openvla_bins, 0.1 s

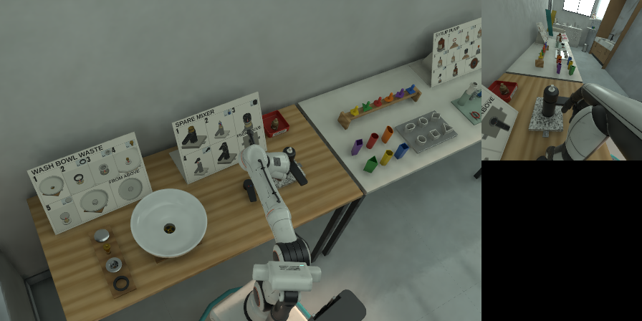R 119 25 1950, -20 23 95, 98 -5 22, 58, tips 22 12 176, 22 121 178, 9 61 106, -14 57 94, -31 55 85. Base. Camera 1752, 11 -57 -81

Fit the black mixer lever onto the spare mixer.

117 136 139 140 123 122 109 128 128 128 128 128 128 128 128 128 128 128 128 128 128 128 128 128 128
